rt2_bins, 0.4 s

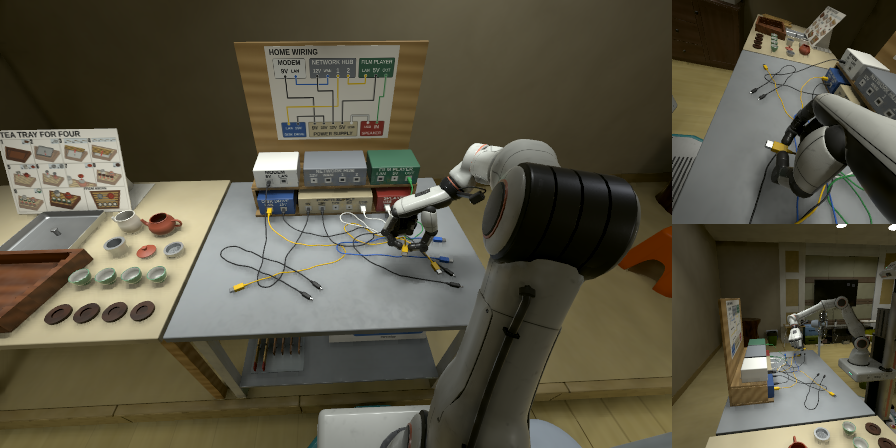R 524 -55 98, -30 10 -95, 34 94 -1, 2, tips 25 50 154, 26 82 156, 9 64 89, -14 60 80, -31 59 73. Base. Head -2 42. Camera 25 153 651, 74 -3 -67, -3 -100 0

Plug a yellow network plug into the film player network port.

0 162 133 136 129 127 70 255 128 129 128 128 128 128 128 128 128 128 129 127 128 128 128 128 128 128 128 128
